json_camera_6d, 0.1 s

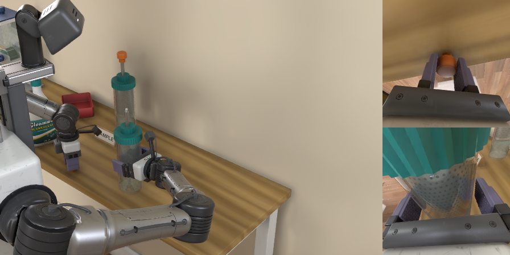R -194 98 1705, -73 -23 64, 68 -37 64, 94. L -400 120 1824, -1 86 50, 40 46 -79, 32. Base. Camera 1061, 1 -86 -51
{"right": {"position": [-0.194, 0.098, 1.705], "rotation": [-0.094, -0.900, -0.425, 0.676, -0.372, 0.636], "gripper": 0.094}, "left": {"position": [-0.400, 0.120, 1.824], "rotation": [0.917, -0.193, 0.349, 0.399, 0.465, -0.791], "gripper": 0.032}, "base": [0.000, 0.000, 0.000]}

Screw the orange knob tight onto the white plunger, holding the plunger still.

{"right": {"position": [-0.179, 0.098, 1.689], "rotation": [-0.079, -0.898, -0.432, 0.677, -0.367, 0.638], "gripper": 0.094}, "left": {"position": [-0.399, 0.095, 1.810], "rotation": [0.853, -0.256, 0.454, 0.521, 0.434, -0.735], "gripper": 0.000}, "base": [0.000, 0.000, 0.000]}
